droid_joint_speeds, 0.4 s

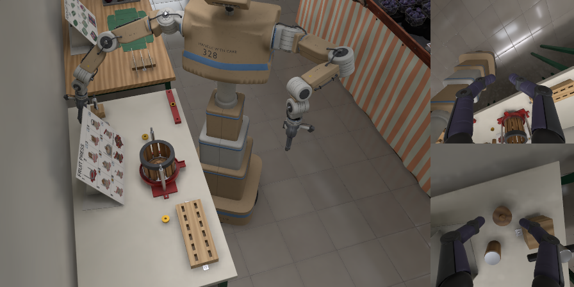R joints 63 66 -124 44 -31 17 -105, 262 -728 91, 5 -20 -98, -97 -23 0, 63, tips 0 -40 146, 0 39 146. L joints 114 48 -119 106 -75 12 -34, 377 350 312, 0 0 -100, 100 1 0, 24, tips 0 20 146, 0 -20 147. Torso joints 657. Base. Camera 1438 280 1537, -62 -15 -77, -24 97 1

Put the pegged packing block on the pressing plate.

[-0.37, -0.28, 0.03, -0.47, 0.23, 0.24, 0.15, 0.53, 0.000, -0.001, 0.000, 0.000, 0.002, 0.000, 0.00, 0.00, 0.00, 0.00, 0.00, 0.00, 0.00, 0.81, 0.000, 0.000, 0.000, 0.000, 0.000, 0.000, 0.000, 0.000, 0.000, 0.000]
